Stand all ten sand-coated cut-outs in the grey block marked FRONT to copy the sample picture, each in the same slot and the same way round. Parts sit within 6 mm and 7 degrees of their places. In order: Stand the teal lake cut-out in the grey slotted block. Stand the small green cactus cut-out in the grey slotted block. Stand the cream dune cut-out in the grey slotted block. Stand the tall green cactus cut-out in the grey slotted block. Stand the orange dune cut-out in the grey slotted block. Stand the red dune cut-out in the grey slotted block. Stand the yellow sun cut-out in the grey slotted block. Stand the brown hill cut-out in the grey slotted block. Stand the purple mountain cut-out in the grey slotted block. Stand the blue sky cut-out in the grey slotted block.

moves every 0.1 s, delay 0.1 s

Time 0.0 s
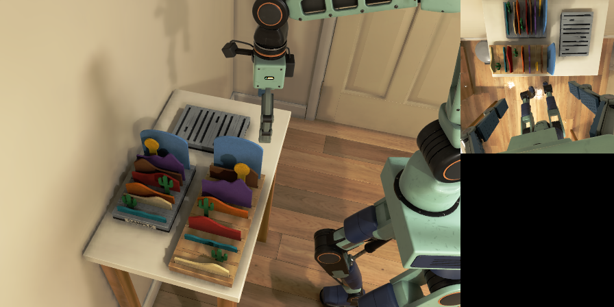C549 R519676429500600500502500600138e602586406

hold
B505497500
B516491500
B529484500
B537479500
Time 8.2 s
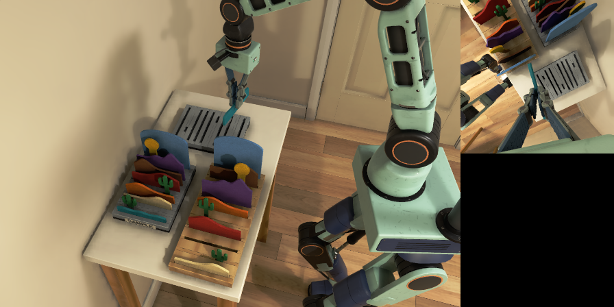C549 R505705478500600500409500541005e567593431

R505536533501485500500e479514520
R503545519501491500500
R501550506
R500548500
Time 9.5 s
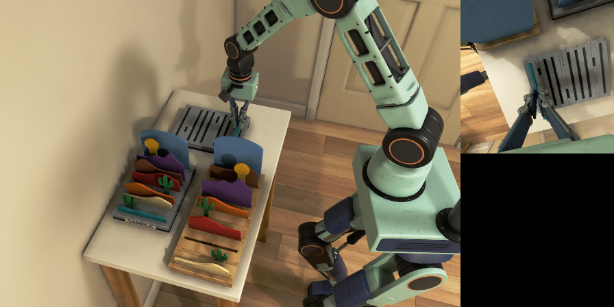C549 R506739487500600500404500527005e551605444

R502507500
R502507500499500500500
R501505500
R500505500
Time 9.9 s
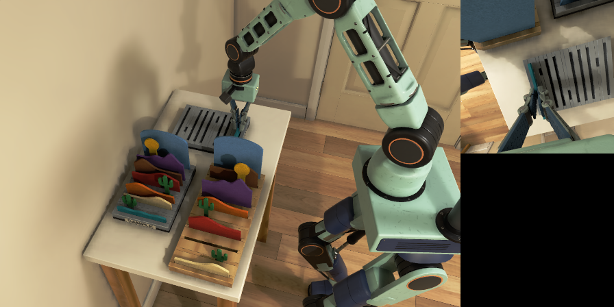C549 R507741487500600499404500527005e550606446

R500506500
R500507500
R500509501
R500508500
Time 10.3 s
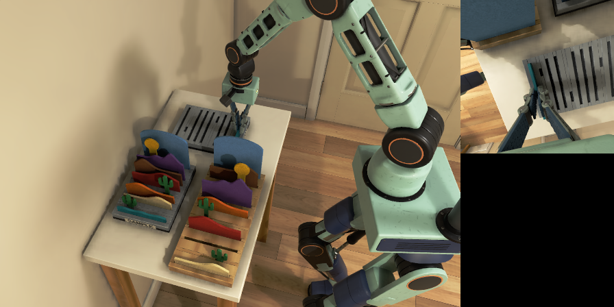C549 R507745487500600499404500527005e549608447

R500506500
hold
R500501500
hold
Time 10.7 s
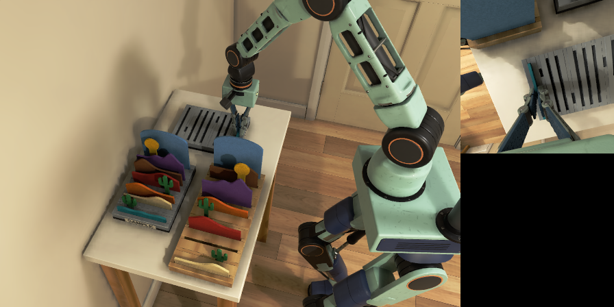C549 R507746487500600498404500527005e548609448

hold
R500501500500500500514
R500501500500500500509
hold
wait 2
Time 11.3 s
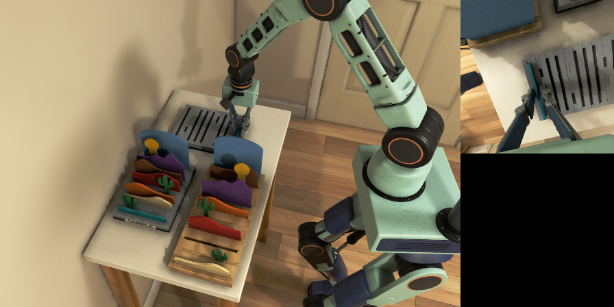C549 R507746487500600498404500527015e548609448

hold
R500484500
R498469498
R491460492
R481462484e507486477
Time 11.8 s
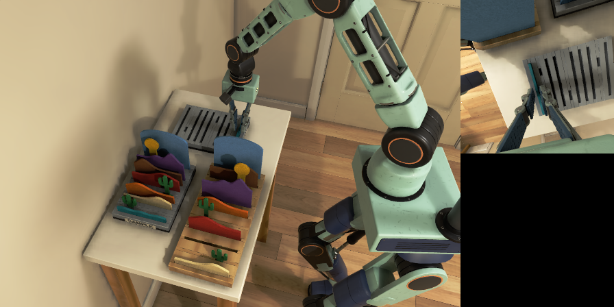C549 R507738487499600499404500527015e553604444

R470468474
R464477466
R463484463500501500500
R464487460500503500500
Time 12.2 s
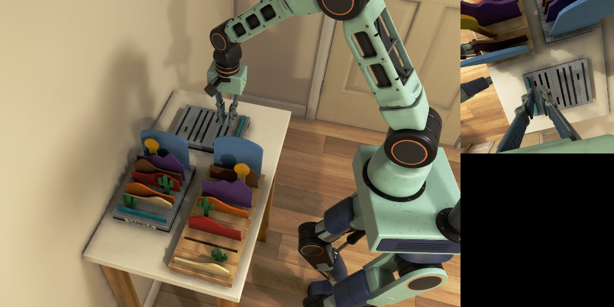C549 R493725475500600499404500527015e551601434

R466490456500506500500
R469492454500511500500
R474493452499515500500
R478494449499519500500
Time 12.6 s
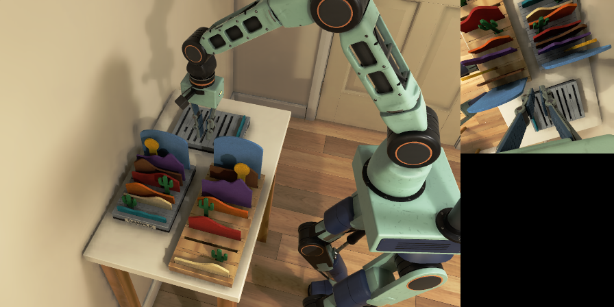C549 R479721456500600500408500539015e547602425

R483496446500523500500
R488497446500526500500
R495499445500528500500e502499468
R501500446500529500500e505498468
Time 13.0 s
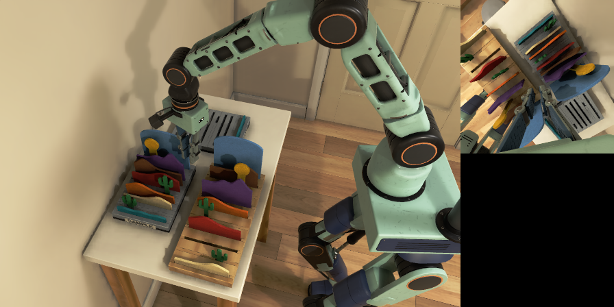C549 R473719433500600500427500568015e546602412

R506502444499530500500e508496470
R511503446499531500500
R516505449500531500500
R520507449500531500500
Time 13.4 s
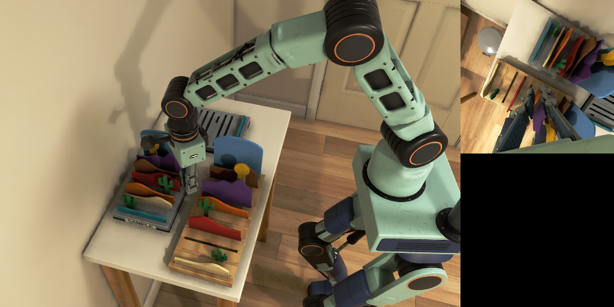C549 R476720409500600500465500594015e550601399

R524510451500530500500
R525512455500528500500
R525515459499526500500
R523518465499523500500
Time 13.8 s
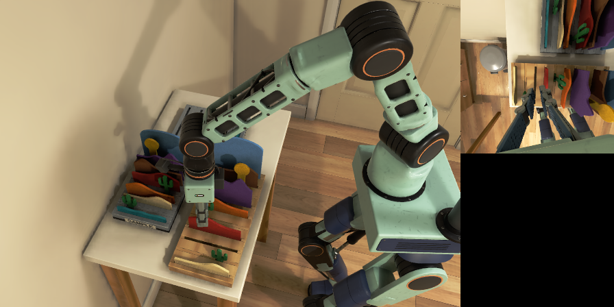C549 R486724388499600501508499600015e557600389

R516519477500515499500
R509517488500508499500
R504510495
hold
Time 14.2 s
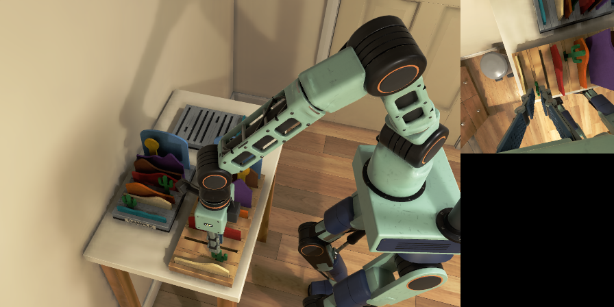C549 R492732379500600501527499596015e557601384

R500500500
hold
R500501500
R499508500
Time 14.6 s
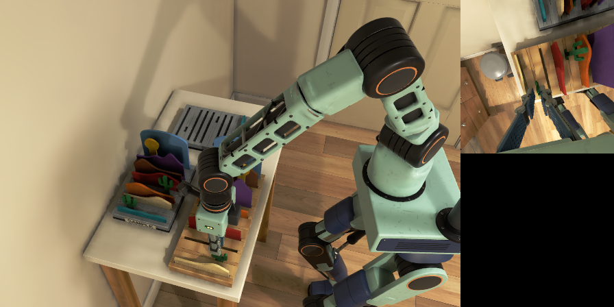C549 R493732379500600501527499596015e557602384

R499515501
R499516501
R500514500
R500511500
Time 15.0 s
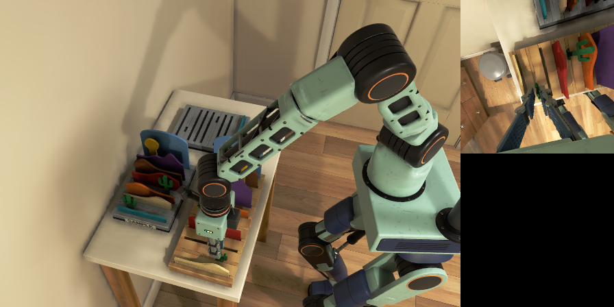C549 R492738379500600501527499596015e553604383

R500509500
R500504500
R500501500
hold
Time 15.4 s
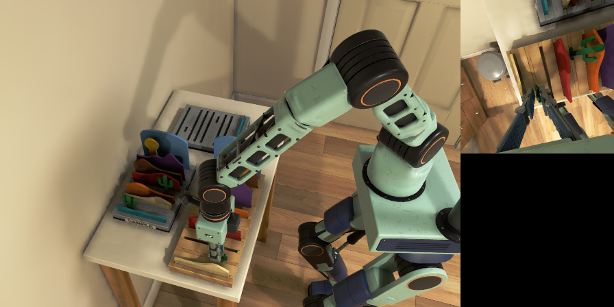C549 R492741379500600501527499596015e552605383

hold
R500500500499500501485
hold
R500500500500500500500
hold
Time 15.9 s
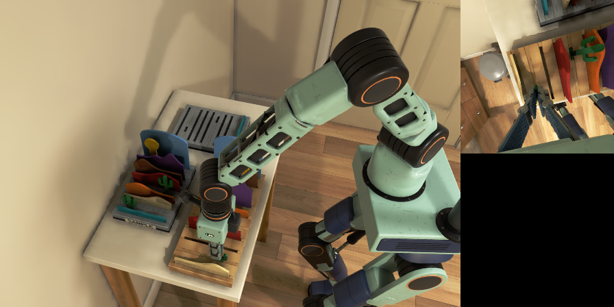C549 R492741380500600500527500596005e552605383

hold
hold
R500498500
R500496500
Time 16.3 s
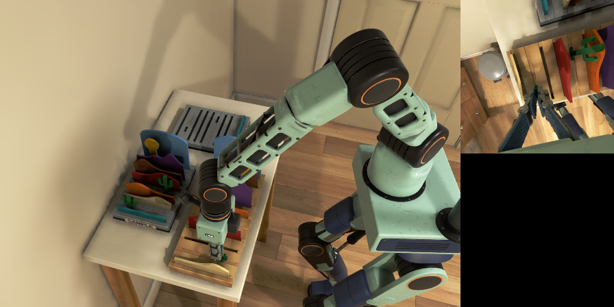C549 R492741379500600500527500596005e552605383

R500492500
R500489500
R500486500
R500484500
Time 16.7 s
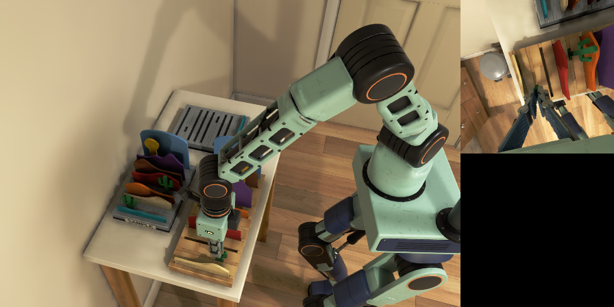C549 R492736379500600500527500596005e554603384

R500487500e508496499
R500494500
hold
hold
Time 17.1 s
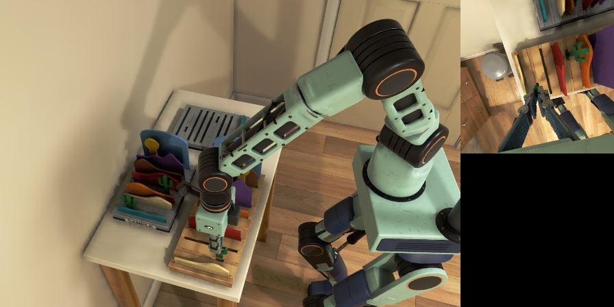C549 R492733379500600500527500596005e556602384

hold
R497486505500499500500
R492473511500496500500
R484467522500491500500
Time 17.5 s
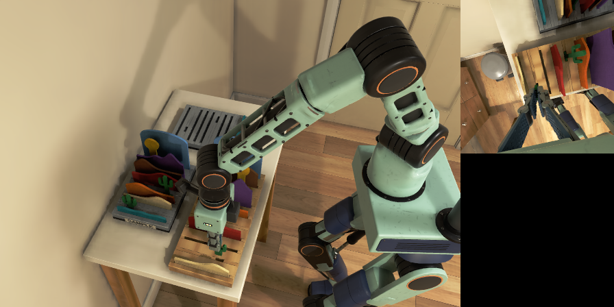C549 R491727382499600500525500597005e558600386

R477471531500487500500
R472475539500483499500
R473480543500481500500
R475484547500480500500
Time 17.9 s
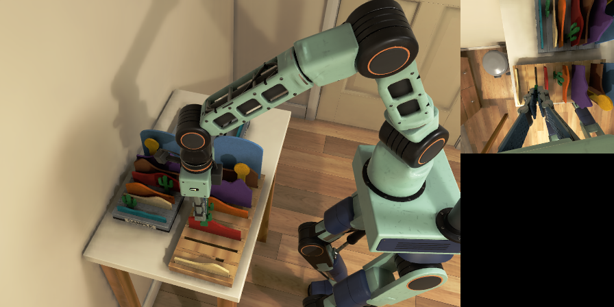C549 R480716397500600500501500600005e555599395

R479488548501479500500
R483492550501477500500
R487494552500476501500
R492496555500475501500
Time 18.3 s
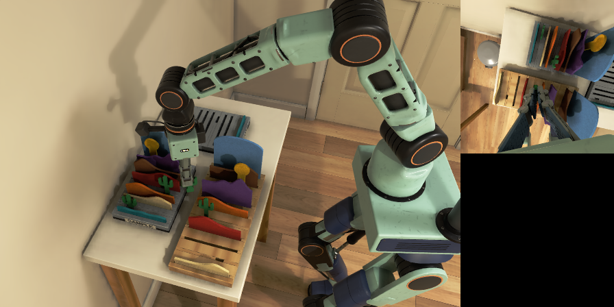C549 R472712419500600500467500595005e549601405

R499499554500475500500
R505502554501475500500
R511504553501476501500
R518506551500476501500e503498521
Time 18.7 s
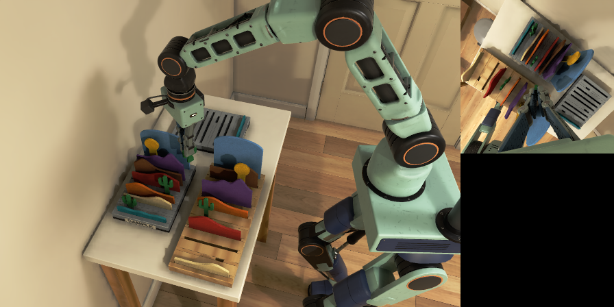C549 R474712443500600500435500576005e548601417

R523509548500477500500e504499520
R526513546501478500500
R530516544501478500500
R532519540501480500500
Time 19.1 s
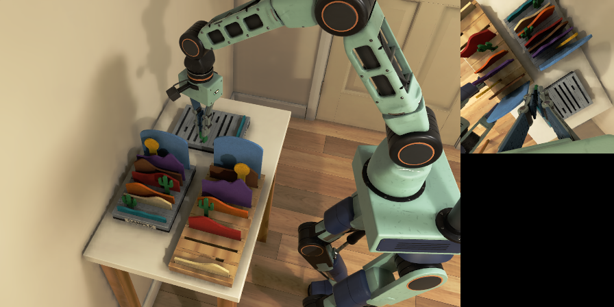C549 R485717463500600499414500550005e550601426

R532522537500482500500
R529527530500485500500
R523530523500489500500
R514527513501493500500
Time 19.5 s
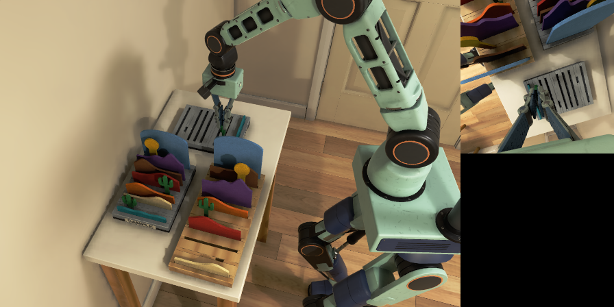C549 R497729476500600499405500530005e551602435

R507521506
R503511502501499500500
hold
hold
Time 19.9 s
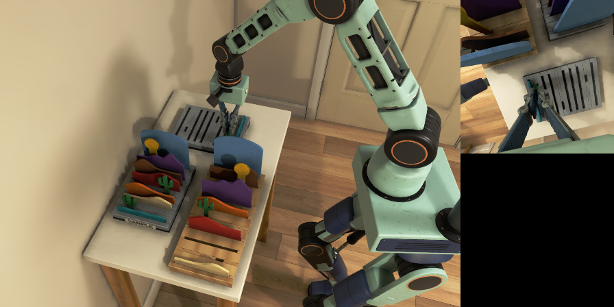C549 R499734478500600499404500527005e550604438

hold
R499504500
R499508500
R500509500
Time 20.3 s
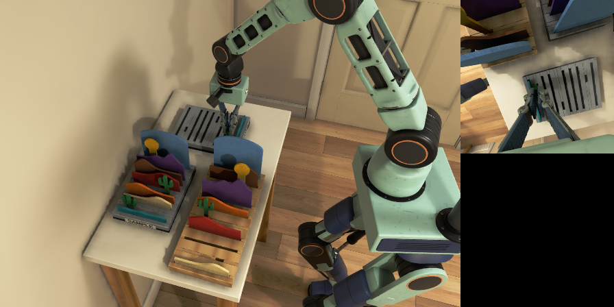C549 R499736478500600500404500527005e549605438

R500508500
R500508500
R500508500
R500508500
